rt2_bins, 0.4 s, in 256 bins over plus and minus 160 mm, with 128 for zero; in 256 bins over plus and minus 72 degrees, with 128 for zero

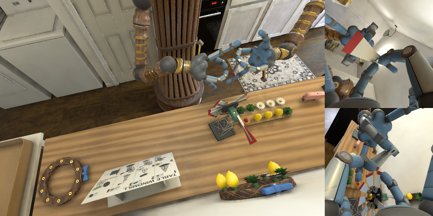R 618 66 1187, 28 95 -11, 96 -28 2, 18, tips 0 -20 163, 146 0 158, 0 18 163, -143 0 160. L 624 107 1229, 15 -97 18, 99 15 0, 7, tips 0 13 164, 138 0 163, 0 -14 164, -139 0 162. Base. Camera 1043 -287 1754, -47 2 -88, 20 97 -9

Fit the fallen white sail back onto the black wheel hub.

0 125 87 153 107 131 113 231 128 129 128 128 128 128 128 128 128 128 128 128 128 128 128 128 128 128 255 128 128 128 128 128 128 128 128 128 128 128 128 128 128 128
